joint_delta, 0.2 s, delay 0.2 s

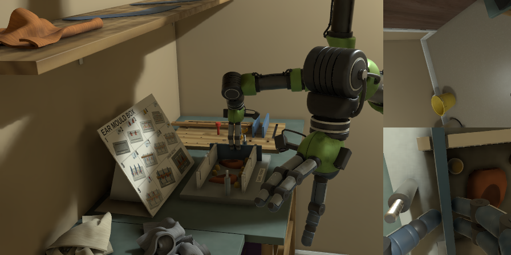R joints 31 -4 89 -33 -88 -84, 356 -432 74, 7 10 -99, 57 81 12, 10, tips 0 -14 145, 12 13 147, -12 13 147. L joints 25 29 82 0 -105 0, 683 497 325, 66 30 -69, -63 -29 -72, 126, tips 0 75 145, 12 -74 147, -12 -74 147. Torso joints 809. Base. Camera 1018 1059 690, -30 -90 -31, -94 33 -5

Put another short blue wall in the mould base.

R499498516500488493506t500498500i500504500m500503500 B500500500
